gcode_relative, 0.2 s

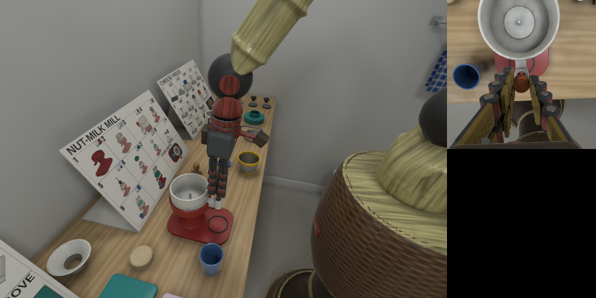R 487 46 173, 6 -1 -100, -7 -100 1, 20. Base. Camera 412 451 574, 13 -81 -57, -98 -18 3

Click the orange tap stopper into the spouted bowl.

G91 G1 X-0.3 Y0.0 Z-10.7 A0.0 B0.0 C0.0 S8.9
